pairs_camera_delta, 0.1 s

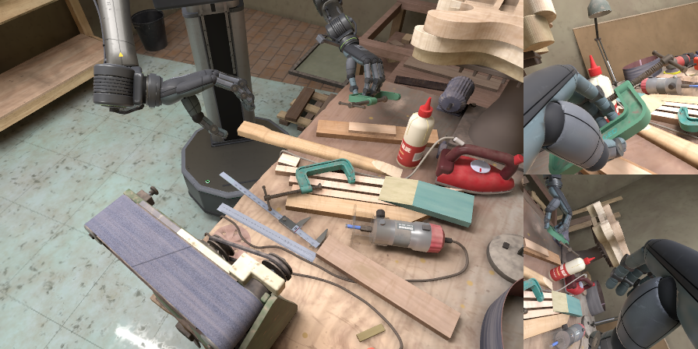R -62 -124 765, 69 61 39, 66 -75 0, 63, tips 18 15 148, 25 96 149, 5 96 149, -15 97 145, -33 98 130. L 311 -254 1095, 2 98 18, -54 -14 83, 19, tips 19 -40 148, 25 -78 149, 5 -76 149, -15 -75 145, -33 -73 129. Camera 1495, -7 -66 -75

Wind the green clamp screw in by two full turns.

R: position x=+10 y=+9 z=+1 rotation rx=-1.4 ry=-0.1 rz=-1.0 grip=-1 thumb thumb_x=+0 thumb_y=+0 thumb_z=+0 index index_x=+0 index_y=+1 index_z=+0 ring ring_x=+0 ring_y=+0 ring_z=+0 | L: position x=-52 y=+45 z=-51 rotation rx=-6.0 ry=+6.3 rz=+5.7 grip=-15 thumb thumb_x=+0 thumb_y=-28 thumb_z=-11 index index_x=-1 index_y=+18 index_z=-6 middle middle_x=+0 middle_y=+8 middle_z=-3 ring ring_x=+0 ring_y=+4 ring_z=-1 little little_x=+0 little_y=+0 little_z=+0
